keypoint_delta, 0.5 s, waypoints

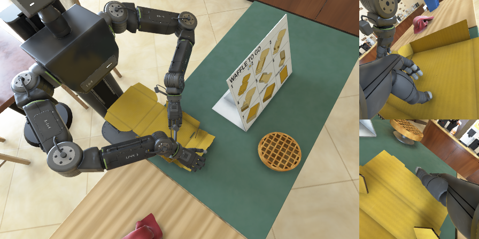R -8 803 186, 12 98 13, 87 -4 -50, 0, tips 54 80 67, 20 68 88, 4 71 93, -11 66 89, -27 58 77. L -106 806 350, -13 97 -21, -7 20 98, 37, tips 15 -15 105, 18 -65 105, 3 -65 105, -11 -65 102, -23 -67 92. Base. Camera 826, -8 91 41, 100 8 0

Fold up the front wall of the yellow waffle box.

R451469535519499490519495490t500500500i500501501m500500500r500500500l500499499 L500506500500502504500499495t493502500i500500500m500500500r500500500l500500500 B500500500
